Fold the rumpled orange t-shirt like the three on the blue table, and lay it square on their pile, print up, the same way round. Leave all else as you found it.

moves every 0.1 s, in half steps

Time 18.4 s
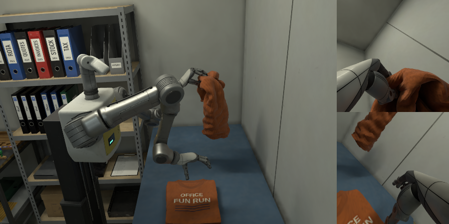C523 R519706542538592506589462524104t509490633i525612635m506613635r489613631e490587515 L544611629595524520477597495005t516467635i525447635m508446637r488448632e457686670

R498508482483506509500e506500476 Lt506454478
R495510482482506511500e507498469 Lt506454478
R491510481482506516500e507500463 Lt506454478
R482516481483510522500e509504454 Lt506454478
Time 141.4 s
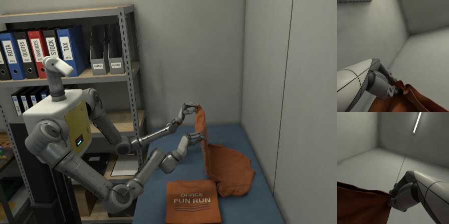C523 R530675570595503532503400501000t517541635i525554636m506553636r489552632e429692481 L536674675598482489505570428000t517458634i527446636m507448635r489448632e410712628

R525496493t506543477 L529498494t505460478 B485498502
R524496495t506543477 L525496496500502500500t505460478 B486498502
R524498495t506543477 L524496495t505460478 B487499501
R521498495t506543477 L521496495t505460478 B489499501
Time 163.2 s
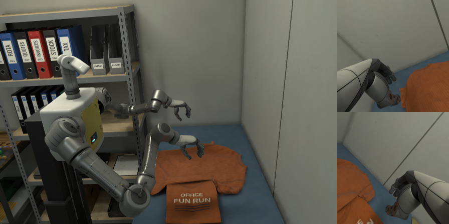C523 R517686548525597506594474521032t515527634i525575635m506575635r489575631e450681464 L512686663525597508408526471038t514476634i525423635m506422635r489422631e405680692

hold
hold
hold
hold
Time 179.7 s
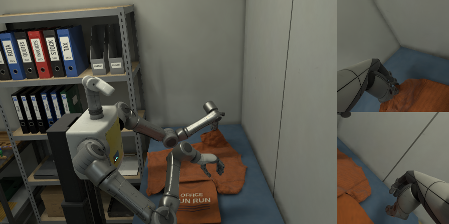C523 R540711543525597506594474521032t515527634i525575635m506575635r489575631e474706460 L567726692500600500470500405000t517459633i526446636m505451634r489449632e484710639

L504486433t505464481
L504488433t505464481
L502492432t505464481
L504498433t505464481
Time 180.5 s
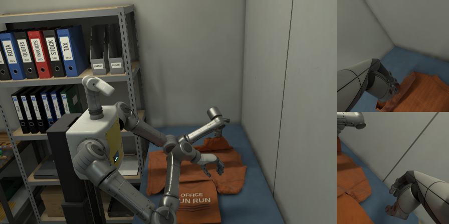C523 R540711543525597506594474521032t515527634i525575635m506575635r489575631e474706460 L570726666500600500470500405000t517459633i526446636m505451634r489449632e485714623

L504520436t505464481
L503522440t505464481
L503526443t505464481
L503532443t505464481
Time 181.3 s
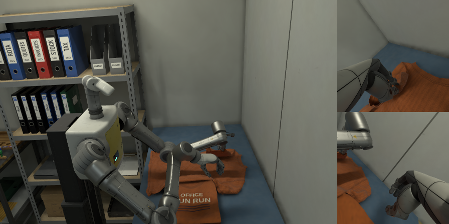C523 R540711543525597506594474521032t515527634i525575635m506575635r489575631e474706460 L572740643500600500470500405000t517459633i526446636m505451634r489449632e481719611

L501548460500506500500t505464481
L500550465500508500500t505464481
L501552469500508500500t505464481
L500548473499506499500t505464481
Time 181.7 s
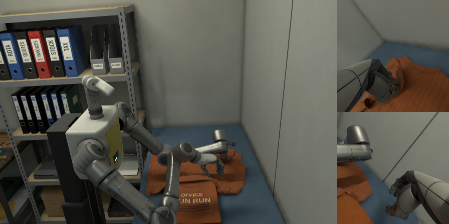C523 R540711543525597506594474521032t515527634i525575635m506575635r489575631e474706460 L572751635499600500466500406000t517459633i526446636m505451634r489449632e478721607

L499538480499506499500t505464481
L498522490t505464481
Lt505464481
Lt505464481
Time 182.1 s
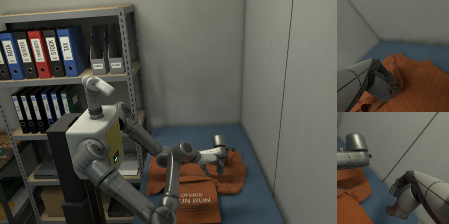C523 R540711543525597506594474521032t515527634i525575635m506575635r489575631e474706460 L572757632500600500463500407000t517458633i526446636m505451634r489449632e476723606

L499496499t505464481
Lt505464481
Lt505464481
L497502500t505464481
L497506500t505464481
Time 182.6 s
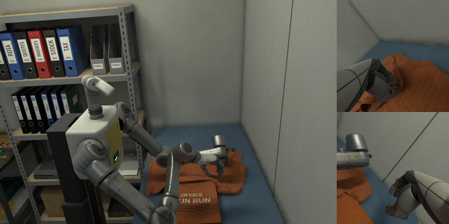C523 R540711543525597506594474521032t515527634i525575635m506575635r489575631e474706460 L572757632500600500463500407000t517458633i526446636m505451634r489449632e476723606

L497510500t505464481
L499510499t505464481
Lt505464481
Lt505464481
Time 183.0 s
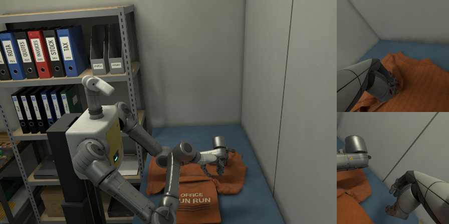C523 R540711543525597506594474521032t515527634i525575635m506575635r489575631e474706460 L572759632500600500463500407000t517458633i526446636m505451634r489449632e476723606

L497498500t505464481
Lt505464481
Lt505464481
Lt505464481
Lt505464481
L499498501t505464481
Lt505464481
Lt505464481
Lt505464481
Lt505464481
Lt504465482
Lt503469485i494520490m501507495r500498500
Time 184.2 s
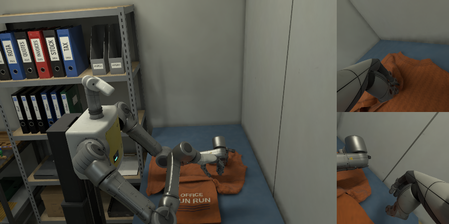C523 R540711543525597506594474521032t515527634i525575635m506575635r489575631e474706460 L572759633500600500463500407000t517458633i526446636m505451634r489449632e476723606

Lt501486494i497505496m501495499r500493500
Lt499505500i500488501m502480503r500484500
Lt498512502i500484501m501484501
Lt497515502i500485499m501484500r500491499
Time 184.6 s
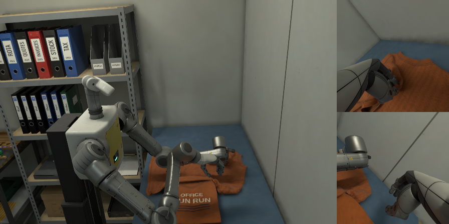C523 R540711543525597506594474521032t515527634i525575635m506575635r489575631e474706460 L572759633500600500463500407010t517462633i525436636m506436636r489435632e476723606

Lt498509501i500493499m500493499r500494500
Lt500502500m500497500
L499498499i500501500
hold
hold
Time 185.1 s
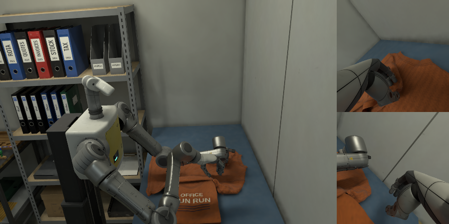C523 R540711543525597506594474521032t515527634i525575635m506575635r489575631e474706460 L573759633500600500463500407024t515470634i525429635m507429635r489429631e476723606

L497494500m500499500r500499500
L497478500t499504500i500496500m500496500r500495500
L497456500t499507500i500493500m500493500r500492500
L499432499t498510500i500490500m500490500r500490500
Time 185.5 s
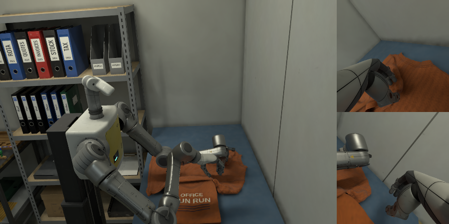C523 R540711543525597506594474521032t515527634i525575635m506575635r489575631e474706460 L572757633500600500463500407029t515472634i525427635m507427635r489426631e476723606

L499422499500502500500t499508500i500492500m500492500r500492500
L499438499500510500500i500495500m500495500
L498462496501520501500
L498478490501530501500
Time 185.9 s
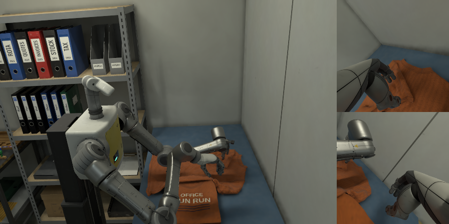C523 R540711543525597506594474521032t515527634i525575635m506575635r489575631e474706460 L573743632500600500457500410047t513481634i525417635m507417635r489417632e478721606

L498482485500534500500
L496484478500536500500e485514516
L496484472500536500500e486512528
L494488468499536499500e486510536
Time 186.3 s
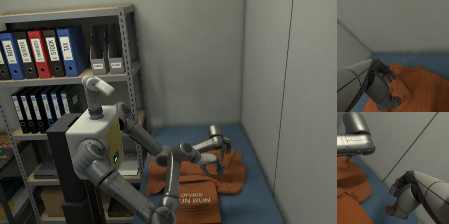C523 R540711543525597506594474521032t515527634i525575635m506575635r489575631e474706460 L572740628500600501436500423047t513481634i525417635m507417635r489417632e475724610

L497488465499536499500e488506540
L495490461500536500500e492504541
L495488458500536500500e495502538
L495490455497536500500e496502526
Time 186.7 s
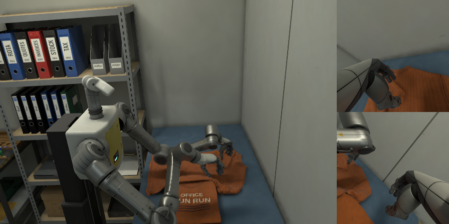C523 R540711543525597506594474521032t515527634i525575635m506575635r489575631e474706460 L572738621500600501420501440047t513481634i525417635m507417635r489417632e472726618

L495492452497536500500e496502513
L496492451497536500500
L495492452500536500500
L496494453500534500500
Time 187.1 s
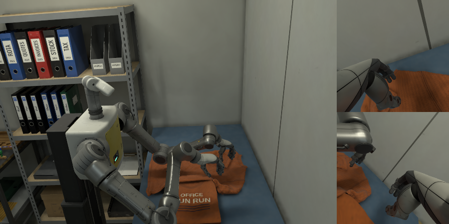C523 R540711543525597506594474521032t515527634i525575635m506575635r489575631e474706460 L571737611500600501406500465047t513481634i525417635m507417635r489417632e471726620

L496496453499534499500
L496496456497536500500
L497496459499536501500
L497496462500536500500
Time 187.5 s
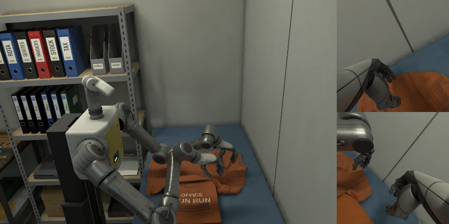C523 R540711543525597506594474521032t515527634i525575635m506575635r489575631e474706460 L571737601500600500401500490047t513481634i525417635m507417635r489417632e471726621

L497498465499536499500
L497498468499536499500
L497500468499536499500
L495500466500534500500
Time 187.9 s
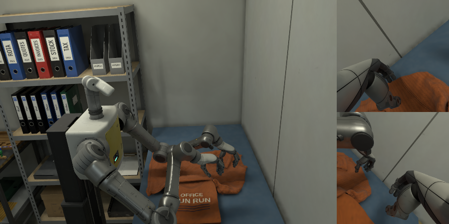C523 R540711543525597506594474521032t515527634i525575635m506575635r489575631e474706460 L571737594500600500401500516047t513481634i525417635m507417635r489417632e472726623

L497502465499534501500
L498502466499536501500
L498504469499536499500
L497504468499536499500
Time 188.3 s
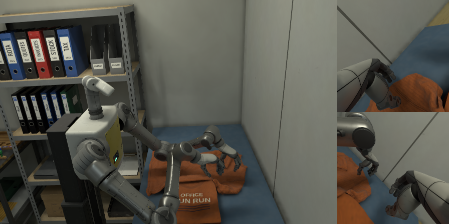C523 R540711543525597506594474521032t515527634i525575635m506575635r489575631e474706460 L571738588500600500408500540047t513481634i525417635m507417635r489417632e474724625

L497506468500536500500
L497508468500536500500
L500508467499534499500
L500508467497534500500
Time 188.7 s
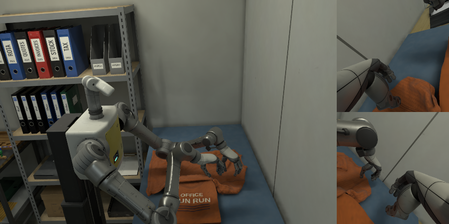C523 R540711543525597506594474521032t515527634i525575635m506575635r489575631e474706460 L570740582500600501420500559047t513481634i525417635m507417635r489417632e476721626

L497510468499536501500
L497510468500536500500
L498510469500536500500
L498512469500536500500
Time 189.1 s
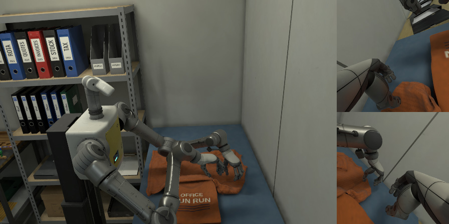C523 R540711543525597506594474521032t515527634i525575635m506575635r489575631e474706460 L570742575500600500437500578047t513481634i525417635m507417635r489417632e480718626

L498512469499534499500
L499510475499528499500
L498506482499520501500
L498504490499510501500
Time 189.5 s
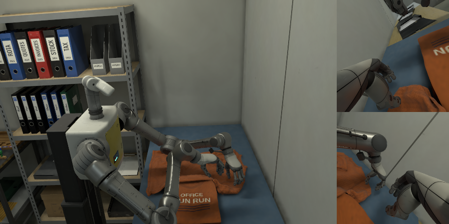C523 R540711543525597506594474521032t515527634i525575635m506575635r489575631e474706460 L571745569500600500457500590047t513481634i525417635m507417635r489417632e484715625

hold
hold
L497496500
L497498500
L494504497500504500500
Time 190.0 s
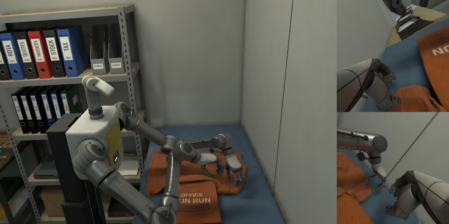C523 R540711543525597506594474521032t515527634i525575635m506575635r489575631e474706460 L571745569500600500459500591047t513481634i525417635m507417635r489417632e484714625

L491512495500510500500
L490522493501516499500
L490528491501520499500
L491532492500520500500
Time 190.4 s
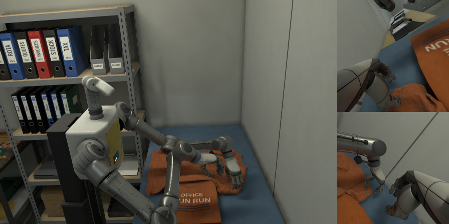C523 R540711543525597506594474521032t515527634i525575635m506575635r489575631e474706460 L569751567500600500470500595047t513481634i525417635m507417635r489417632e485714625

L494532495500516500500
L496534499500508500500
L497534500
L497534500
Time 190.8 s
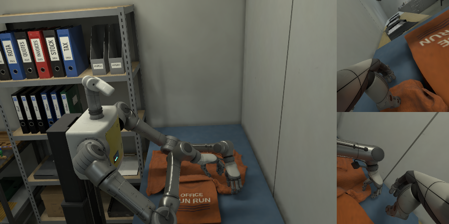C523 R540711543525597506594474521032t515527634i525575635m506575635r489575631e474706460 L569758567500600500475500597047t513481634i525417635m507417635r489417632e485714623

L497532500
L497526500
L497520500
hold
